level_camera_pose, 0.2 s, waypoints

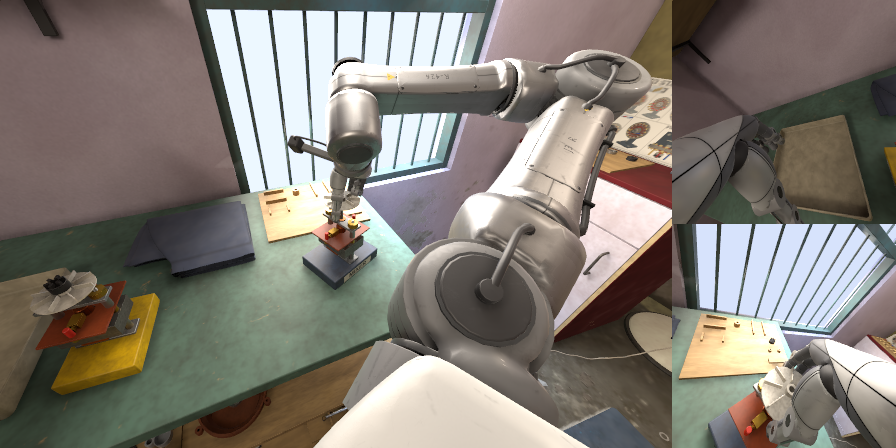R 9 322 469, -15 99 2, 29 2 96, 56, tips 12 11 134, 26 86 135, 7 80 134, -11 46 61. L -600 222 118, 0 100 0, 81 0 -59, 104, tips 9 10 133, 25 -112 135, 6 -113 135, -11 -113 131. Base. Head -54 38. Camera 498, 0 62 78, 100 0 0
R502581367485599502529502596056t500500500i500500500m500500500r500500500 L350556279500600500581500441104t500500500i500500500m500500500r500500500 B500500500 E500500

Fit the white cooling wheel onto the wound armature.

R502581367486599503529502596041t497511500i499492500m500499500r500499501
